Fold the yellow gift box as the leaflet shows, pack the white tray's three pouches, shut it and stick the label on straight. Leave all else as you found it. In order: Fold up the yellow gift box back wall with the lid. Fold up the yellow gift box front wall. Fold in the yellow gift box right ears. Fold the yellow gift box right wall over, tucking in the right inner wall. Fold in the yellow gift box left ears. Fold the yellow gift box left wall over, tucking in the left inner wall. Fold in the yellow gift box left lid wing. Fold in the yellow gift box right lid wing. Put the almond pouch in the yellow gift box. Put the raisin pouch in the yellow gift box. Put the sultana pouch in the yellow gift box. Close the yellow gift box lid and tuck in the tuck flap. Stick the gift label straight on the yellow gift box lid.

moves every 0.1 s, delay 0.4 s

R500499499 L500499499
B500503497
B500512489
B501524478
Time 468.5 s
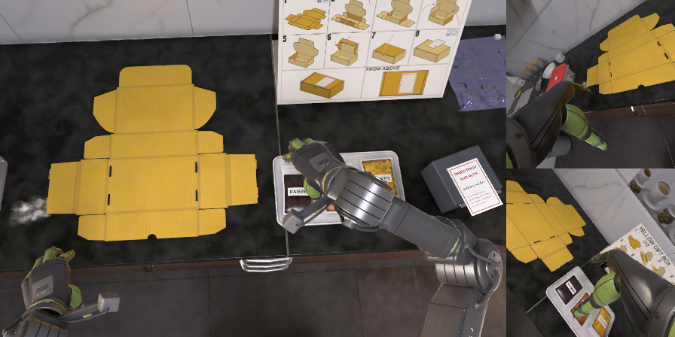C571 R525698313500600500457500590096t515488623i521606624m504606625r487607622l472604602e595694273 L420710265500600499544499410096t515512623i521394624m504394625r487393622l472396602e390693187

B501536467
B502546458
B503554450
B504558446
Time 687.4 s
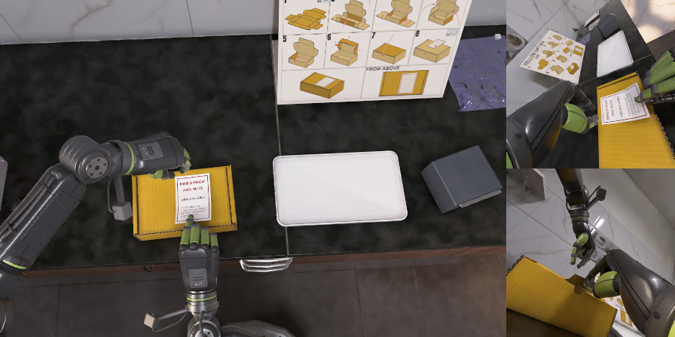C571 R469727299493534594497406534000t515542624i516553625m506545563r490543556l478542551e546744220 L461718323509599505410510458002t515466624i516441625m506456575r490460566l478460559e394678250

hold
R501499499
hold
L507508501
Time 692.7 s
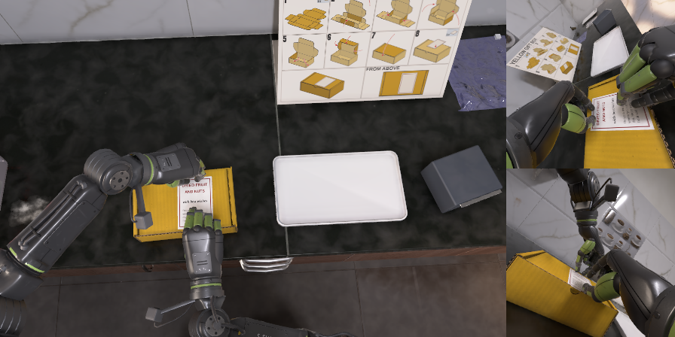C571 R471728302491561579493421561003t515534624i515562625m507543574r490540566l479539559e548741230 L467729318510599506410511459001t507465624i516441625m506456575r490460566l478460559e395684250

Rt500489502 L500508492t511509502
Rt500488502 Lt512509502
Lt513508502
Rt500487502 Lt513508501
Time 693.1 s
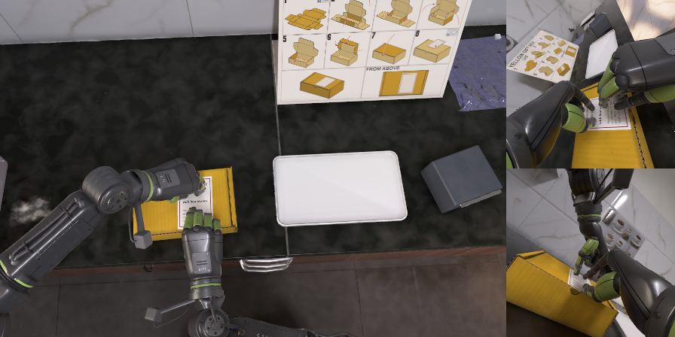C571 R471728302491561579493421561004t515534624i515562625m507543574r490540566l479539559e548741230 L468729313509599506410511459004t508467625i516441625m506456575r490460566l478460559e391682247

R502504498 Lt512507501
R503505496t500487502 Lt511506501
R504505495t500486502
R504504495t499485502
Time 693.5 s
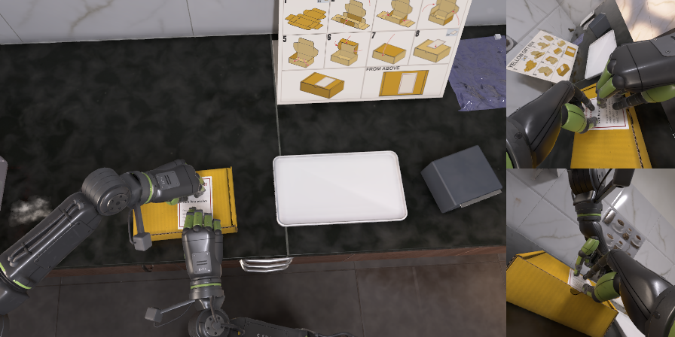C571 R471728302491561579493421561004t515534624i515562625m507543574r490540566l479539559e548741230 L467729312509599506410511459004t513468625i516441625m506456575r490460566l478460559e391682247

R504503495t498484502 Lt507505501
R504503496t498483502 Lt505504501
R503504497 Lt504504501
Rt497483502 Lt503504501
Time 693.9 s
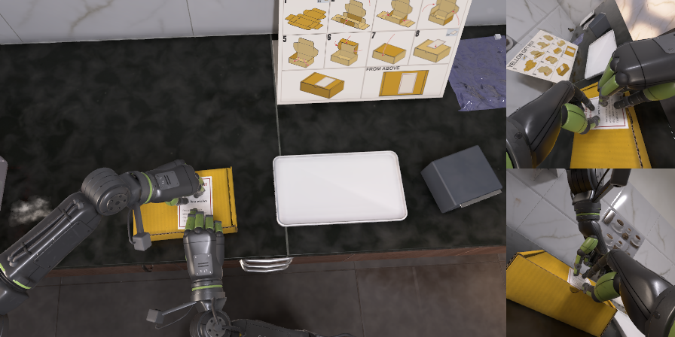C571 R472728300491561579493421560003t517535624i515562625m507543574r490540566l479539559e549742230 L467729312509599505410511459005t518468625i516441625m506456575r490460566l478460559e391682246

Rt496483503 Lt502503501
Rt495483503 Lt501503501
R502502499t495482503 L501504497t500503501
R499490502t495482502e496497507 L501489497t500503501
R499478507498499499500t495475501i500506500e492494513 L499472496500499499500t499510501i499493500
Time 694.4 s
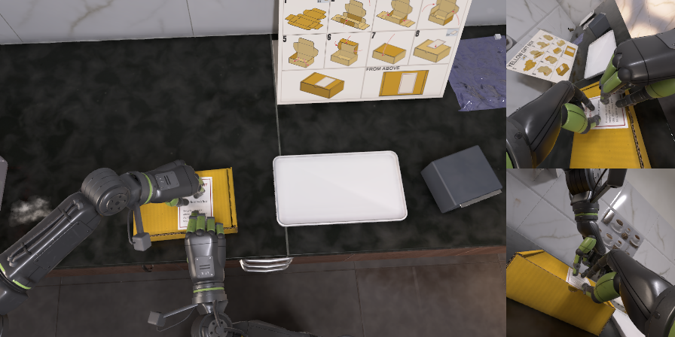C571 R472728300491561579494421560004t517533624i515562625m507543574r490540566l479539559e550742229 L467729312509599505410511458004t519468625i516441625m506456575r490460566l478460559e391682246

R514480510493496498500t496478499i500508500e507495513 L483469491502494497500t497510500i499489500
R532488509489493497500t500497499e527496512 L467479484504488495500t497506499
R540492509487491496500t502510499e538494513 L459485480505485494500t498501499
R541493510486490496500t503514499e540489516 L459486480505486494500
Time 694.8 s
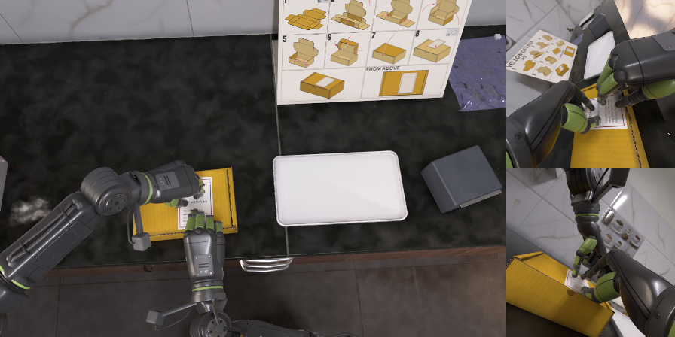C571 R472724301491562578493422562020t513518626i515563625m507543574r490540566l479539559e548741232 L467724311510599504410511458008t518471625i516440625m506456575r490460566l478460559e390680246

R541494511486491496500t502510499e540485518 L459487481505486494500
R542496512486491495500 L459487481505485494500
R541496511486491495500 L459487481504486495500
R540495510486491496500 L459487481504486495500
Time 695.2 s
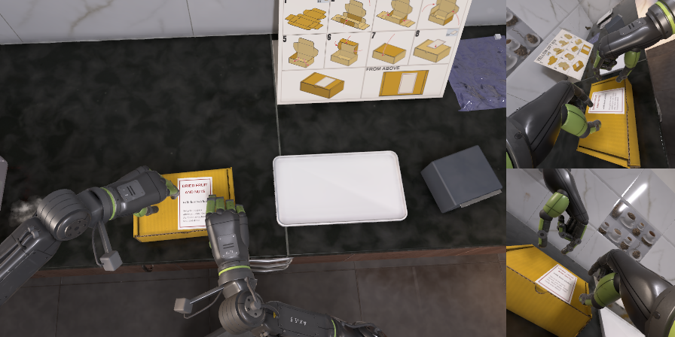C571 R487720306486576563480435574023t514519625i516570625m507543574r490540566l479539559e562738238 L451716304516598514421521442018t515476625i515430625m506456575r490460566l478460559e376677228

R540495510485491496500 L460487481505486494500
R538496510486491497500 L463488482504486494500
R523497506492494498500 L477492489502492497500
R508498502 L493497496
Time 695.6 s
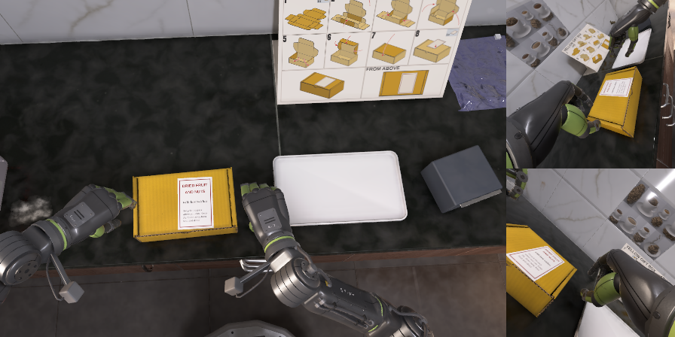C571 R504719310485589544466454582018t515523624i515570625m507543574r490540566l479539559e580729244 L433711297519595525437531429018t515476625i515430625m506456575r490460566l478460559e367673205

R501500500499500500500 L500499500500500500500
hold
hold
hold
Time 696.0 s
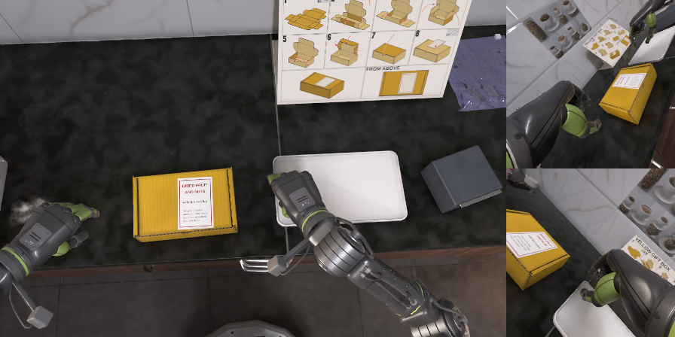C571 R515718313485594531457466584018t515523624i515570625m507543574r490540566l479539559e590722247 L422708292521593531449538423018t515476625i515430625m506456575r490460566l478460559e366669192

hold
R501499499
hold
hold
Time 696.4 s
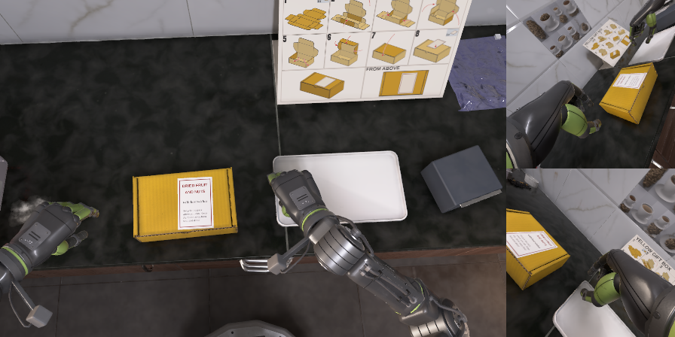C571 R515718313485594530458466584018t515523624i515570625m507543574r490540566l479539559e589722247 L422708292521593531449538423018t515476625i515430625m506456575r490460566l478460559e366669192

L501499499
hold
hold
hold
